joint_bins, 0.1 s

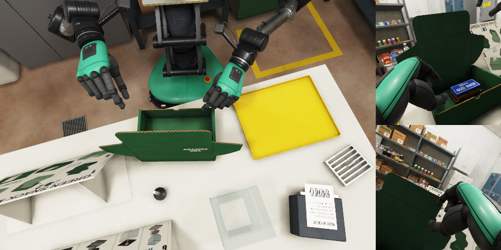R joints 70 32 -36 106 31 -62 42, 650 -82 1165, 59 33 -74, 76 8 64, 21, tips 15 22 125, 15 72 126, 6 43 74, -10 40 66, -22 39 60. L joints 47 52 -35 112 54 -37 42, 597 111 1007, 33 -60 -73, -87 10 -47, 13, tips 15 -27 124, 16 -66 125, 6 -43 73, -10 -40 66, -21 -39 59. Torso joints 218. Base. Camera 886 103 1635, -33 -7 -94, 1 100 -8

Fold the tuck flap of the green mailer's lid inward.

146 112 119 104 127 120 119 55 128 128 128 128 128 128 128 128 128 128 128 128 128 128 128 133 119 121 127 120 114 132 36 127 129 129 127 126 129 128 128 130 128 128 129 128 128 129 128 128 128 128
